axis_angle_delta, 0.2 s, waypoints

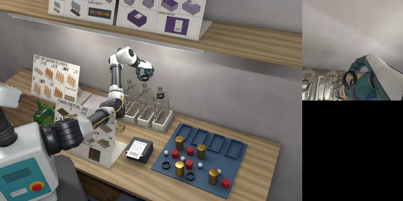R 497 -659 339, 0 0 -100, 21 -98 0, 39, tips 15 18 124, 24 72 125, 6 72 125, -10 43 56, -22 42 51. Base. Camera -814 -241 1328, 72 -24 -65, -38 -92 -8

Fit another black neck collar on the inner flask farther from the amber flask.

position: 0.4 0.6 -2.9; rotation: 0.13 0.99 0.06 0.1; gripper: 2.3; thumb: 0.1 1.2 -0.2; index: -0.1 -0.7 -0.2; middle: 0.0 -0.5 -0.1; ring: 0.0 0.0 0.0; little: 0.0 0.0 0.0
base: 0.0 0.0 0.0
